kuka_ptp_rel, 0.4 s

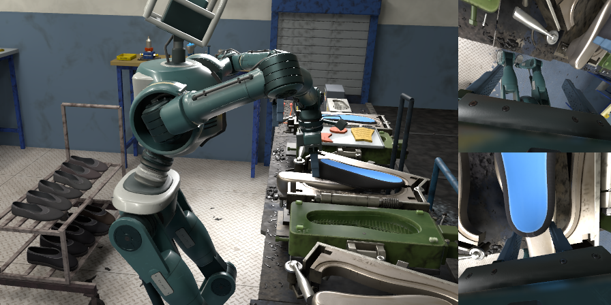R joints 118 12 -117 103 -76 64 -97, 431 -9 207, 16 0 -99, 1 -100 0, 50. L joints 89 85 -74 136 114 -79 61, 307 230 272, 6 -42 -91, 15 -89 42, 110. Torso joints 379. Base. Camera 359 -1322 743, -13 93 -36, 99 14 2

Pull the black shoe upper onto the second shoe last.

R: PTP_REL {A1 -0.39, A2 -0.14, A3 -0.36, A4 0.21, A5 -0.76, A6 -0.54, A7 0.54}
R: GRIP(27.0)
